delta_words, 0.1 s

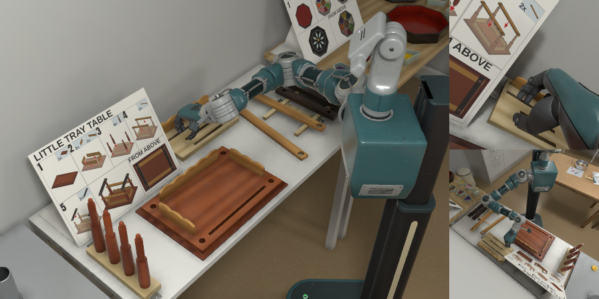R -118 1195 1430, -18 97 16, -72 -24 65, 24, tips 15 27 124, 24 66 125, 6 66 125, -10 40 66, -21 39 60. Base. Camera 1308, 0 66 75, 100 -1 0

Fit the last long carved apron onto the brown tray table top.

R left 7 up 1 away 57 tipaway 2 tipleft 2t500500500i500500500m500500500r500500500l500500500 B500500500
